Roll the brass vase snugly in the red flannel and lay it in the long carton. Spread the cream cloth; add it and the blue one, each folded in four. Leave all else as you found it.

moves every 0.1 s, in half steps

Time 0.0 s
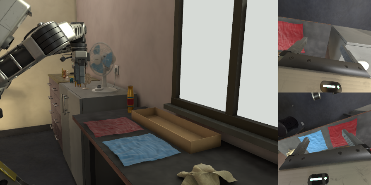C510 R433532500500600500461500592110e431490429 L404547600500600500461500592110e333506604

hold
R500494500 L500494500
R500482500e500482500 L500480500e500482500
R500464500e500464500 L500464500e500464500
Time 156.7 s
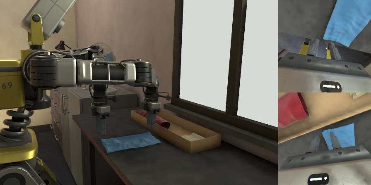C510 R513589519499600502531502405036e499519451 L457588496501600498555497416035e439504560

R490458436511570509509 L538454525487428499509
R481468424510586514500 L554466528484414501500e469488536
R471476421509594516509 L564478528482408501510
R457486421509596518500e511482391 L569490524480406504500
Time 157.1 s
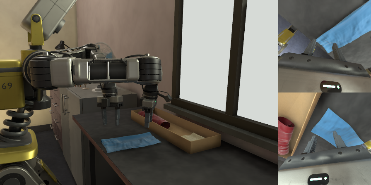C510 R508582503494599513467510406054e505514429 L469582502506599487594490467054e433502567

R448496425508596523500 L572498519479406506500
R443502431507590525500 L569502518478410510500
R446504441505580524500 L565502515480420510500
R458502456503558518500 L547504512485442506500
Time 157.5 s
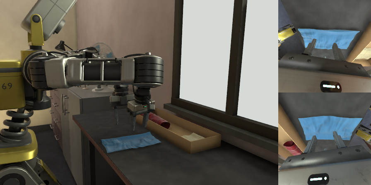C510 R498582491490597523421506439054e504512408 L482582505510597478597496525054e431506570

R476502474501536512503 L529502506491464505500
R488502489500518508500 L512500505494484502500
L504500501
L500500500
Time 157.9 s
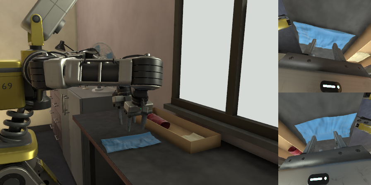C510 R494582487488596525411501454057e503513403 L486582506512596475591499540054e431508570

hold
hold
R497512505 L500510500
R494526510 L498524501502500499503
R492544515 L498544501
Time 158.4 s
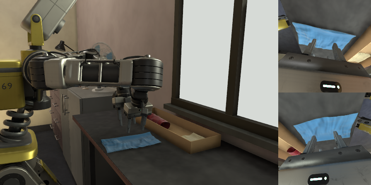C510 R494585488488596525411501454057e504514405 L485584506512596475592499540057e432509570

R488558518 L498558501501502502500
R492560515e504524528 L500562500
R496554507499502498500e502518522 L500556500
R499540502 L500542500
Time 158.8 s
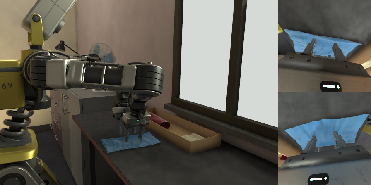C510 R492596491488596525411501454057e504519410 L485595506511596475592500539057e433516568

R500528500 L498528501
R500516500 L500516500
R500508500 L500508500
L500506500
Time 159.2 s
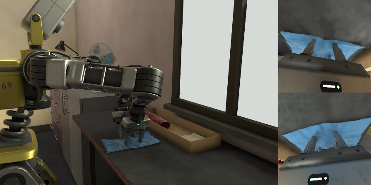C510 R492600491489596525411501454057e504521411 L485600506511596475592499539057e434518568

hold
R500506500500500500490 L500506500500500500490
hold
hold
